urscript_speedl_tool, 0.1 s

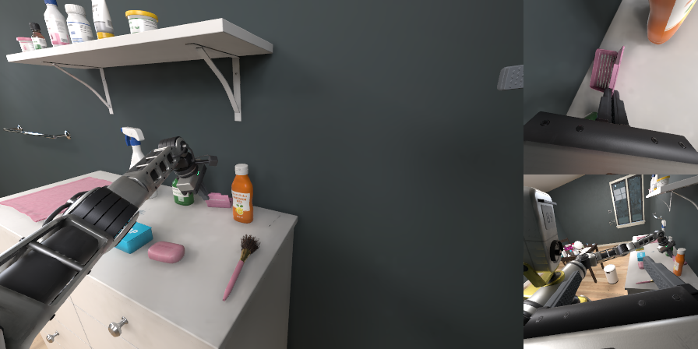R 236 -16 168, -98 12 15, 15 0 99, 110. L -191 323 670, 25 88 40, -10 44 -89, 2. Camera 1280, 0 34 94, 100 0 0

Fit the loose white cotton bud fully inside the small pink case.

speedl(in_tool([0.000, 0.000, -0.001, 0.00, 0.00, 0.00]), a=5) # right
rq_move(0) # right
speedl(in_tool([0.030, 0.060, -0.024, 0.09, -0.24, -0.46]), a=5) # left
rq_move(255) # left
